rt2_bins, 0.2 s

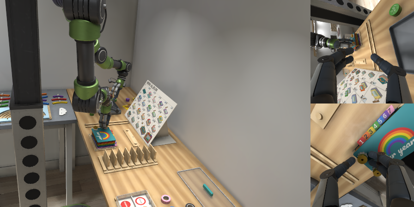R 286 187 871, 0 -1 -100, -61 -79 1, 31, tips 0 -25 145, 12 23 146, -12 23 147. L 400 434 950, -52 -69 -50, 24 45 -86, 40, tips 0 29 146, 12 -28 147, -12 -28 147. Base. Camera -83 -1160 1629, 41 82 -39, 91 -40 12

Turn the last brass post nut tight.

0 128 128 128 128 127 130 193 128 128 128 128 128 128 128 128 128 128 128 128 128 128 128 173 128 128 128 128 128 128 128 128 128 128 128 128
